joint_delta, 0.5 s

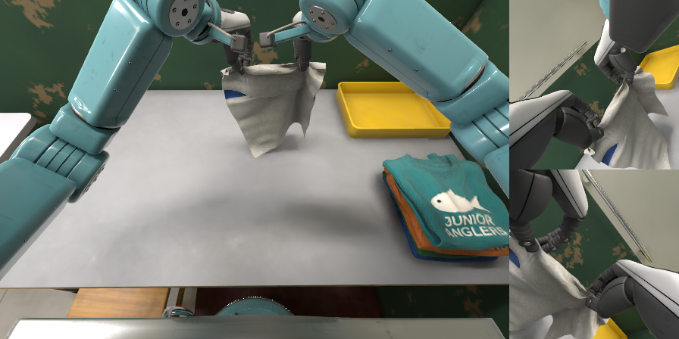R joints 83 22 -61 101 31 -99 54, 599 -101 264, 18 -13 -98, 98 3 18, 0, tips 15 43 122, 21 56 125, 4 58 124. L joints 69 12 -41 101 32 -91 31, 586 28 266, 18 -11 -98, -91 36 -20, 0, tips 17 -43 122, 21 -57 125, 5 -58 124. Torso joints 270. Base. Head 0 56. Camera 154 0 532, 56 0 -83, 0 -100 0

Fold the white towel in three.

R533486510443513518457500t504519491i499485493m500494498 L553501482454523522519500t501480491i499516494m500506497 T501 B500500500 E500500
